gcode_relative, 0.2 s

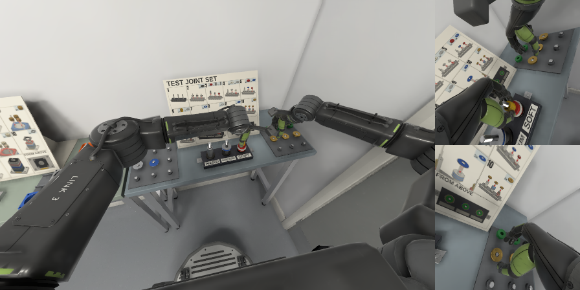R 543 -374 870, 0 -1 -100, 98 -18 0, 46, tips 15 16 124, 23 77 125, 6 78 125, -10 40 66, -21 39 60. L 502 -197 874, 0 -1 -100, -86 52 -1, 16, tips 15 -31 124, 24 -62 125, 6 -62 125, -10 -43 56, -22 -42 51. Base. Head -10 48. Camera 100 -17 1332, 66 -11 -75, -17 -98 0

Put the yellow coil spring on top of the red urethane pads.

T1 G91 G1 X0.0 Y0.0 Z0.0 A0.0 B0.0 C0.0 S46.6
T2 G91 G1 X0.1 Y0.2 Z-1.5 A0.0 B0.0 C0.0 S14.7
T2 M100 (thumb) -0.1 10.2 2.1
T2 M100 (index) 1.1 -6.7 1.7
T2 M100 (middle) 0.0 -6.0 2.0
